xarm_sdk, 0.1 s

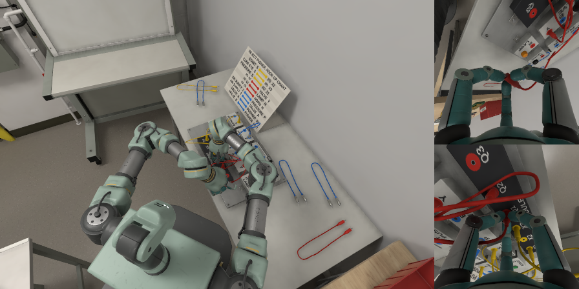R 558 76 55, 0 1 -100, 15 99 1, 7, tips 0 -11 146, 10 6 146, -10 6 146. L 388 -42 160, 30 -39 -87, 86 51 7, 11, tips 0 16 132, 11 -6 131, -10 -6 131. Base. Camera 0 -172 1044, 52 24 -82, 42 -91 0
right.set_servo_cartesian([557.7, 75.9, 54.8, 179.7, 0.1, 171.2])
right.set_gripper_position(41)
right.move_thumb(0.0, -11.4, 146.3)
right.move_index(9.7, 5.6, 145.6)
right.move_middle(-10.1, 5.9, 145.9)
left.set_servo_cartesian([387.7, -41.6, 160.1, 175.5, 29.4, 118.4])
left.set_gripper_position(65)
left.move_thumb(0.0, 15.5, 131.7)
left.move_index(10.8, -6.5, 131.0)
left.move_middle(-10.4, -6.2, 131.1)
base.move(0.0, 0.0, 0.0)

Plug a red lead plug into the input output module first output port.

right.set_servo_cartesian([557.7, 75.2, 53.8, 179.8, -0.1, 171.2])
right.set_gripper_position(18)
right.move_thumb(0.0, -14.4, 145.3)
right.move_index(10.7, 6.6, 144.6)
right.move_middle(-11.1, 6.0, 144.9)
left.set_servo_cartesian([388.4, -41.2, 160.0, 175.5, 29.4, 118.4])
left.set_gripper_position(0)
left.move_thumb(0.0, 7.4, 126.5)
left.move_index(9.6, -1.3, 128.9)
left.move_middle(-11.0, -2.0, 129.8)
base.move(0.0, 0.1, 0.0)
